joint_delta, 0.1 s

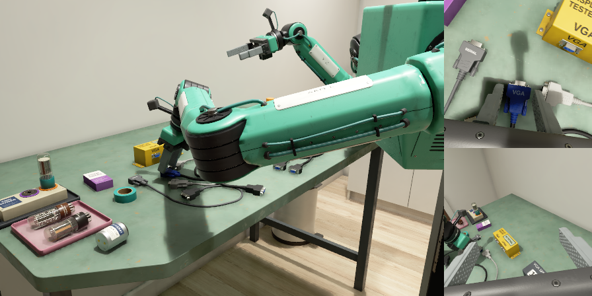R joints -24 51 58 135 -93 59 -5, 444 -460 295, 90 33 -29, 34 -94 -1, 110. L joints 74 2 -85 81 -127 79 -123, 625 -150 32, 37 -14 -92, -39 -92 -1, 40. Torso joints 570. Camera 434 803 405, 4 -95 -32, -100 -5 0

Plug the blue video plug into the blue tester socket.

R500500500501500500500500 L493496494485495487494500
